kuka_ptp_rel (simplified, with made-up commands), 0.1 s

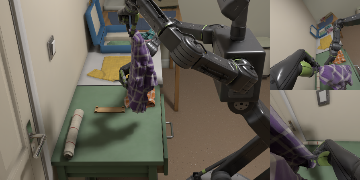R joints 86 43 -91 113 47 -37 109, 511 7 998, 1 76 -65, 100 -1 1, 0, tips 14 39 126, 23 49 125, 3 46 125, -10 40 60, -21 40 55. L joints 126 27 -85 70 128 -79 -16, 476 43 1282, 3 -8 -100, -34 93 -9, 0, tips 14 -38 125, 25 -48 125, 4 -49 125, -10 -43 55, -22 -42 51. Torso joints 385. Base. Camera 398 1498 1828, 4 -87 -50, -100 -3 -3

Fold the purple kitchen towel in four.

R: SET_ring({ring_x 0.0, ring_y 0.5, ring_z -1.3})
